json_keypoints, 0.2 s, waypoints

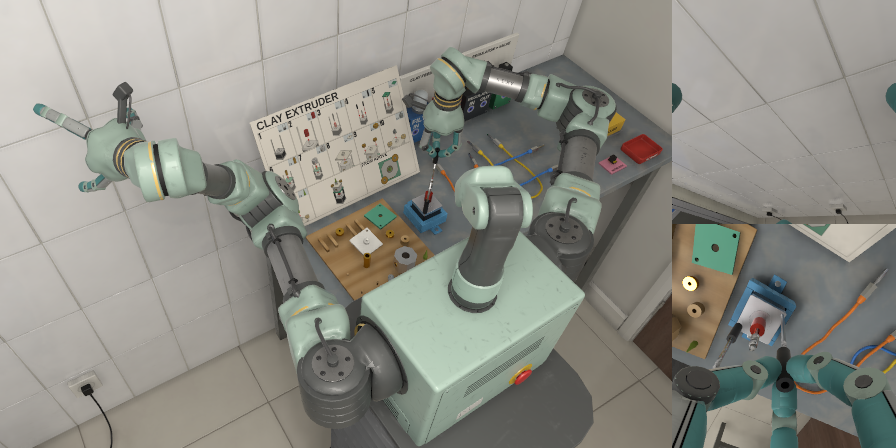R 484 -359 211, 2 -2 -100, -5 -100 2, 6, tips 0 -11 145, 10 5 146, -9 6 146. L 572 355 542, 91 24 -35, 25 -97 -2, 142, tips 0 82 147, 71 -41 147, -71 -41 147. Base. Camera -254 419 1236, 52 -35 -78, -54 -84 1
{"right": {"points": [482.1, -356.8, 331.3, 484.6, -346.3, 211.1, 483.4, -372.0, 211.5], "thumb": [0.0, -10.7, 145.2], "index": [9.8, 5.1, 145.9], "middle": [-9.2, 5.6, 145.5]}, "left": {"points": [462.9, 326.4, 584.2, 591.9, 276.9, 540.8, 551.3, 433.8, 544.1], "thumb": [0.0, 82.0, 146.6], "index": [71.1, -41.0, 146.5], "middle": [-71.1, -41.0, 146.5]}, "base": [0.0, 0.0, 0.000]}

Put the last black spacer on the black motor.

{"right": {"points": [481.7, -356.4, 323.4, 484.0, -348.7, 203.2, 483.1, -368.7, 203.6], "thumb": [0.0, 1.6, 138.3], "index": [-8.3, -5.0, 133.8], "middle": [7.6, -1.9, 135.5]}, "left": {"points": [462.9, 326.2, 584.1, 592.0, 276.7, 540.9, 551.4, 433.6, 544.0]}, "base": [0.0, 0.2, 0.000]}
